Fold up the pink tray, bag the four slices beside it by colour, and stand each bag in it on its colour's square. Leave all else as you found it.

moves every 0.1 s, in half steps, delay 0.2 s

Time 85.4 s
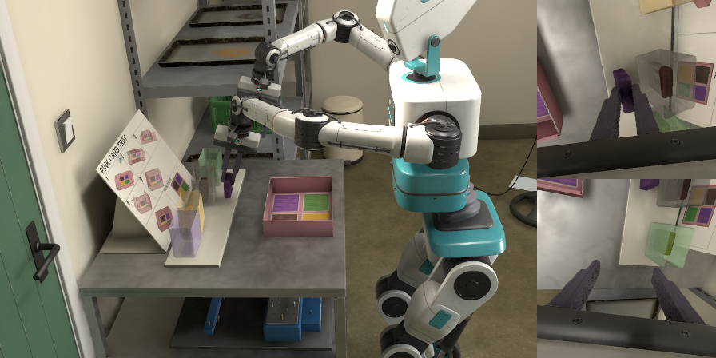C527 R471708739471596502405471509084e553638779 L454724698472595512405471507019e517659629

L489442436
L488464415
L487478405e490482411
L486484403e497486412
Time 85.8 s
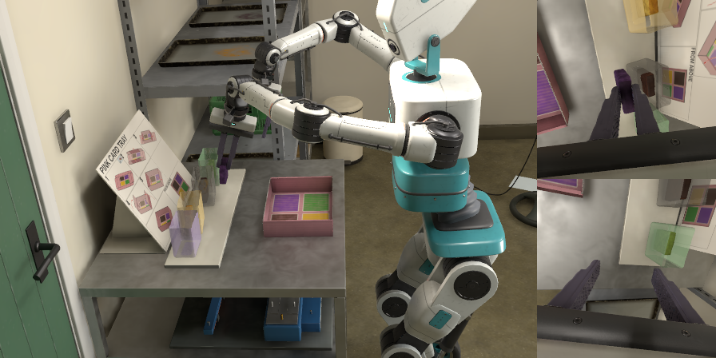C527 R471708739471596502405471509084e553638779 L452711686472595512405471507019e515652617

L486486403e502492415
L488486403e505494421
L486484403e511494424
L486486403
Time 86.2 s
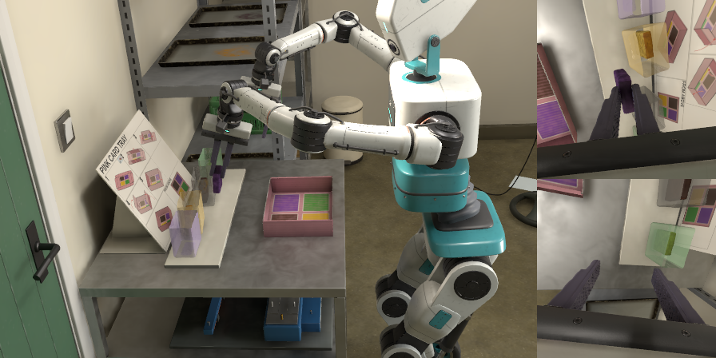C527 R471708739471596502405471509084e553638779 L449708667472595512405471507019e515650602

L481488405
L466492414
L447498424
L430506437
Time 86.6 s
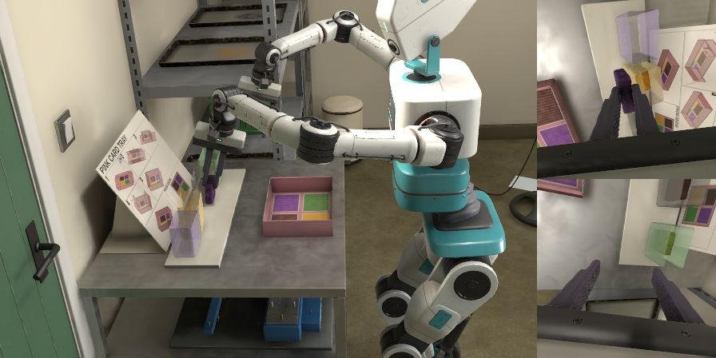C527 R471708739471596502405471509084e553638779 L444705644472595513405471507019e518650585

L424508451
L450506473
L482502492
hold
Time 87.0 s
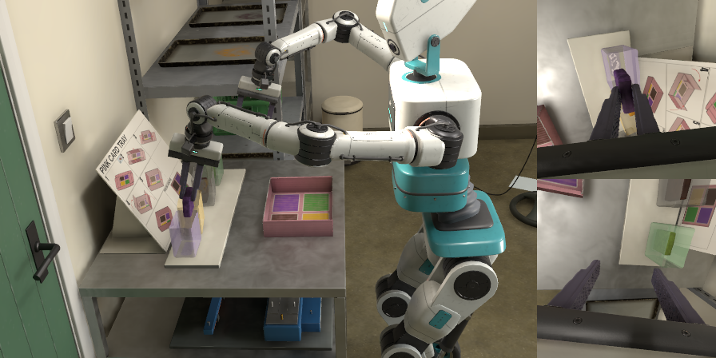C527 R471708739471596502405471509084e553638779 L431706633473595513404472507019e516653589

hold
hold
hold
hold
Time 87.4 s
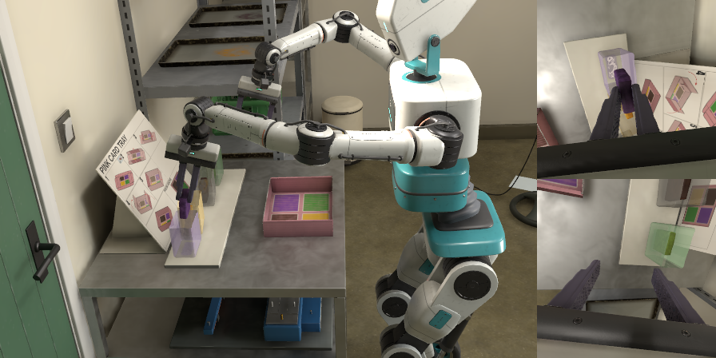C527 R471708739471596502405471509084e553638779 L430706633472595512404471507019e515653591

hold
hold
L496524496500504500500
L493552493500508500500e499520493
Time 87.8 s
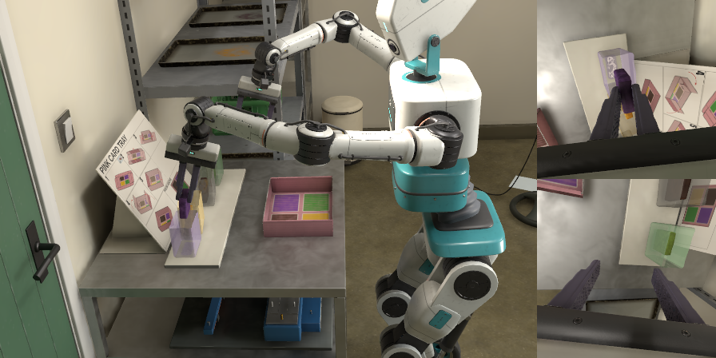C527 R471708739471596502405471509084e553638779 L430706633472595512405471507019e516653591

L490570493
L490574498
L493576501
L494570503
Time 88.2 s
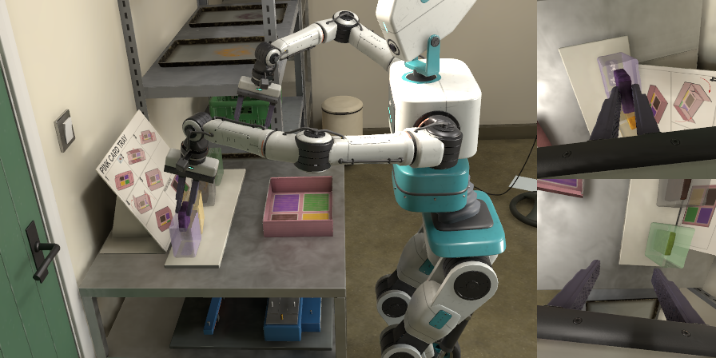C527 R471708739471596502405471509084e553638779 L429717632473595513405471510019e515657591

L496554501
L497536500500500500508
L499520499
L500510500
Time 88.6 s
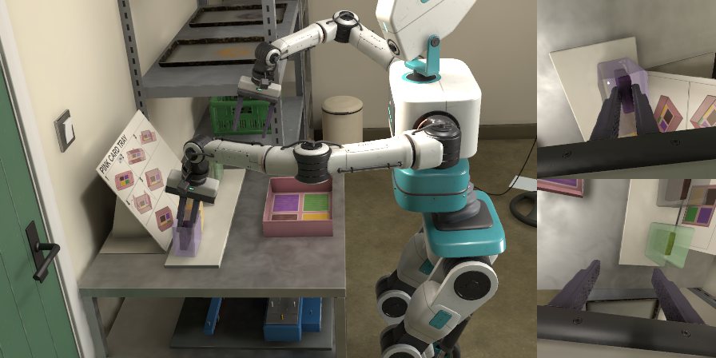C527 R471708739471596502405471509084e553638779 L428731632473595513405471510019e514665592

L500504500
hold
hold
hold
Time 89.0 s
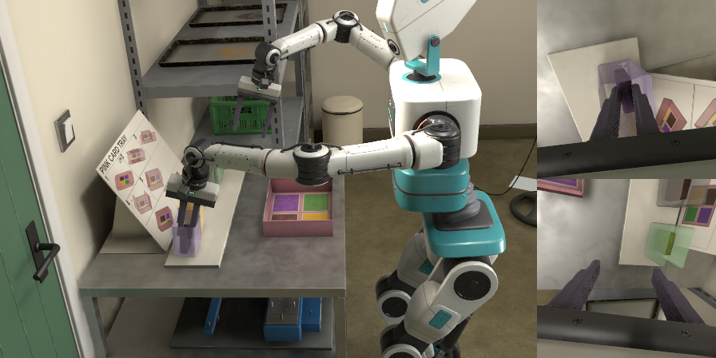C527 R471708739471596502405471509084e553638779 L427733632473595513405471510027e514667592

hold
hold
hold
R456500492 L500476500
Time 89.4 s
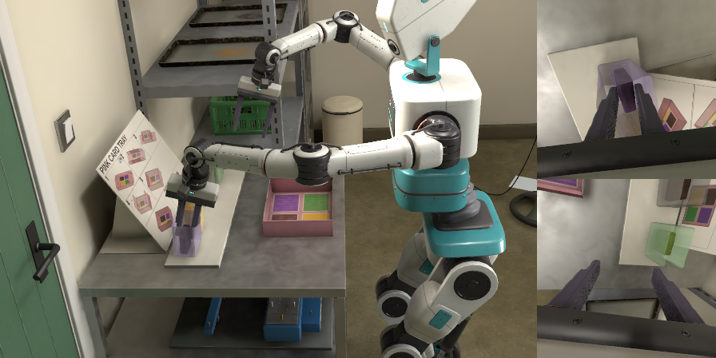C527 R471708739471596502405471509084e553638779 L427733632473595513405471510027e514667592

R413500483 L500450500
R394506479 L504432499e504458493
R396510480 L513424499500500500505
R403520482 L525420504
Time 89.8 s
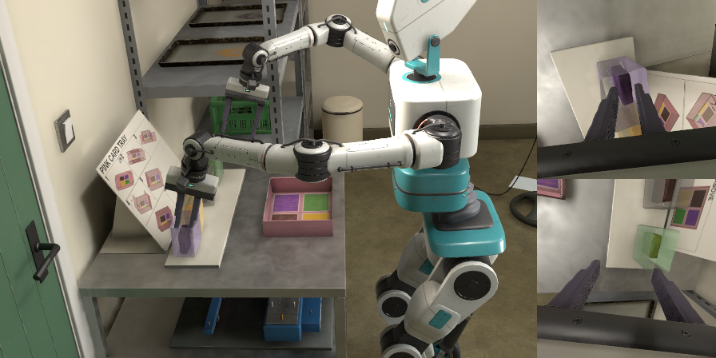C527 R456708736472596502404472509084e543640768 L428724632472595513405471510027e515662591

R410530483 L537428507501498501522
R439526488 L555450517501496501500
L576476528503494503540
R496500501 L588492535503494506500e524484441
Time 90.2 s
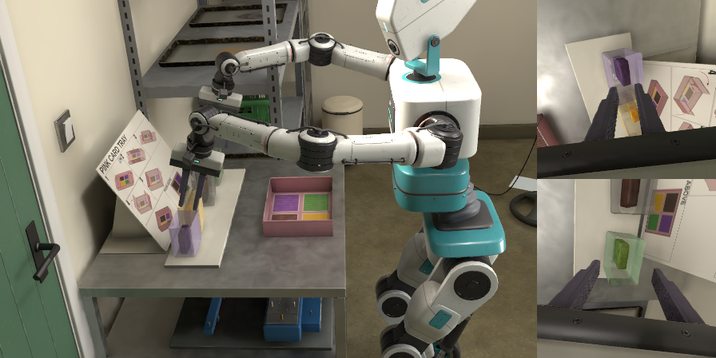C527 R439713733472596502404472509084e530649750 L436709634471595513405470508048e517654583

L591496535503494506517e523484451
L590500536503492503500e518488467
L587502536504492502500e515490475
L559502524503496500500
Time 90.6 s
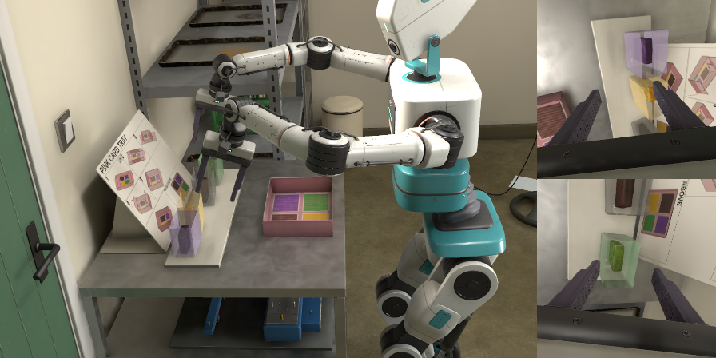C527 R438713733471596502405471509084e530649750 L453708641466593513406465504084e522651574

L524500508
L504502502
hold
R500502500 L499502501500500500500
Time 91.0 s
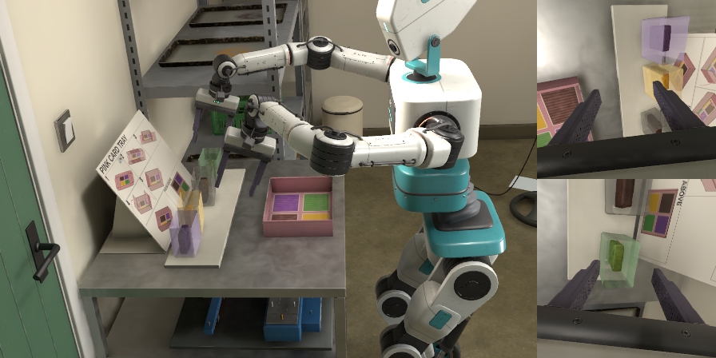C527 R438714733471596502405471509084e530649750 L463708645465593514407464500084e524650570

R500522500
R501548499 L500500500
R500558500500498500500
R500552500500498500460
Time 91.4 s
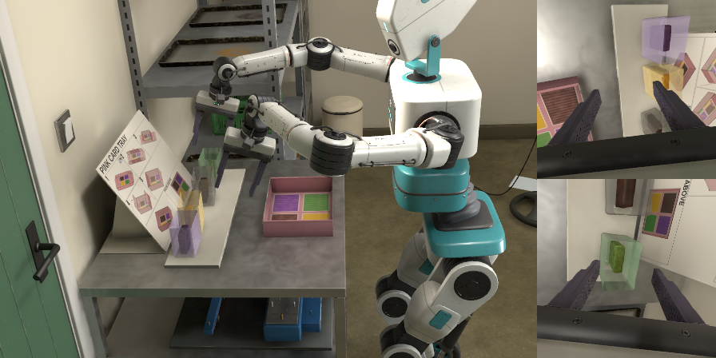C527 R438719733471596502405471509084e530651751 L463708645465593513407464500084e524650570

R500534500500500500460 L500500500
R500516500500500500460
hold
R500500500501500501460
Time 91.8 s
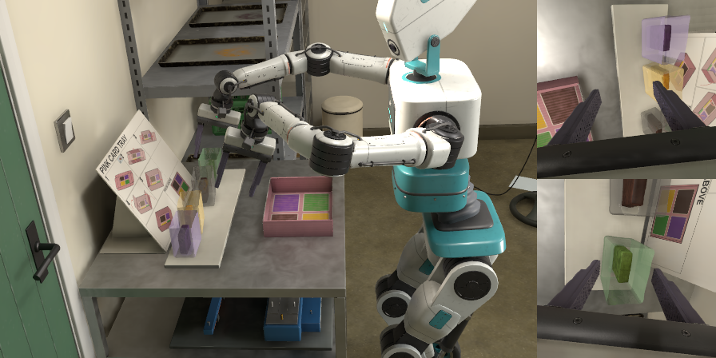C527 R438726733471596502405471508067e530655751 L463708645465593514407464500084e524650570

R500500500500500500490
R500500500500500500490
R501500499500500500490
R500498500500500500490
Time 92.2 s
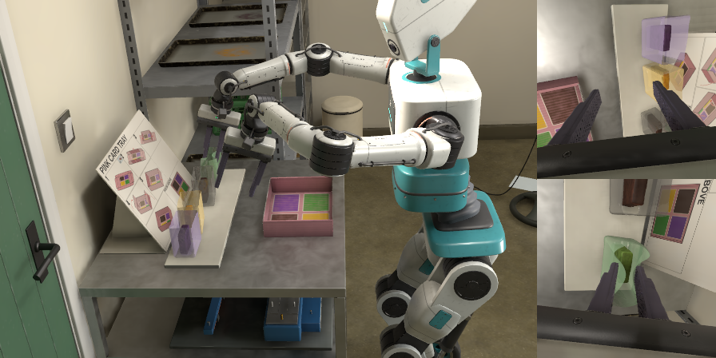C527 R438727733471596502405471508033e530655752 L463708645465593514407464500084e524650570

R500498500500500500490
R500500500500500500490
R500500500500500500490
R500500500500500500490
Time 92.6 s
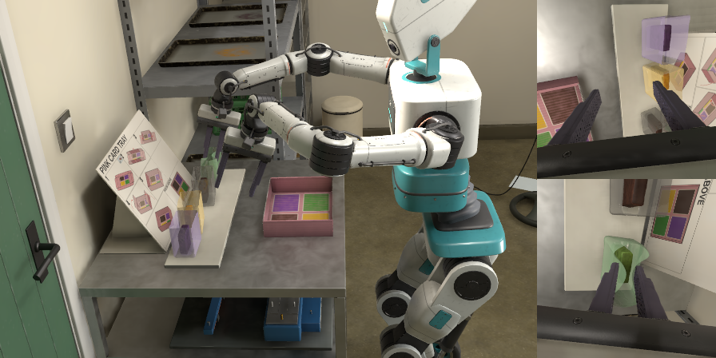C527 R438726733471596502405471508025e530655752 L463708645465593514407464500084e524650570

R500500500500500500490
R500500500500500500492
R500500500500500500492
hold
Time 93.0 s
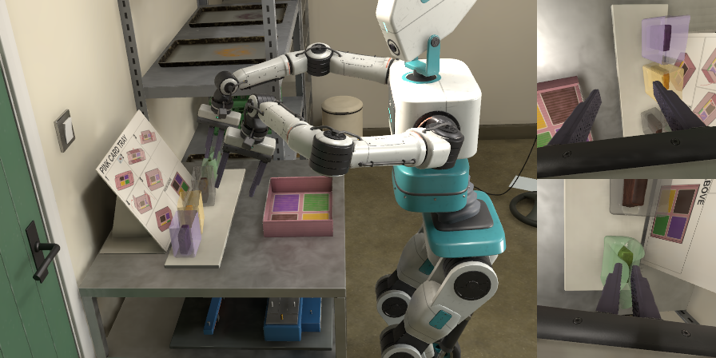C527 R438726733471596502405471508006e530655752 L463708645465593514407464500084e524650570

R500500500500500500495
hold
hold
hold
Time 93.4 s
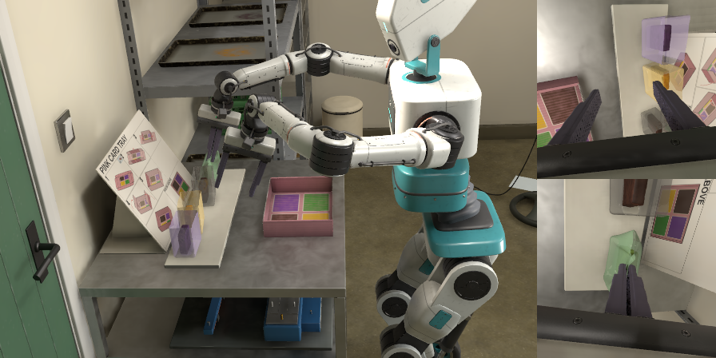C527 R438726733471596502405471508002e530655752 L463708645465593514407464500084e524650570

hold
R500498500
R500482500
R503464500
R517442498500500497500
